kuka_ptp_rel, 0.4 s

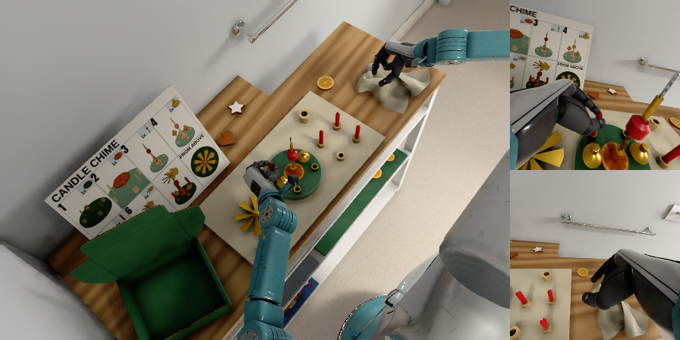R joints 86 77 -94 109 56 -41 83, 525 -355 1044, 20 42 -88, 90 -43 0, 14, tips 15 26 124, 15 67 125, 6 43 74. L joints 47 22 -65 86 4 -39 117, 588 -2 953, 30 -75 -59, -93 -36 0, 0, tips 15 -36 124, 16 -58 125, 6 -45 63. Torso joints 381. Base. Camera 117 328 2027, 40 -24 -88, -69 -72 -12

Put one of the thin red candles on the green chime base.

R: PTP_REL {A1 0.00, A2 -0.05, A3 0.00, A4 -0.07, A5 0.04, A6 0.01, A7 -0.03}
R: GRIP(13.9)
L: PTP_REL {A1 -0.37, A2 -0.32, A3 0.10, A4 -0.83, A5 -0.46, A6 0.67, A7 0.03}
L: GRIP(0.0)
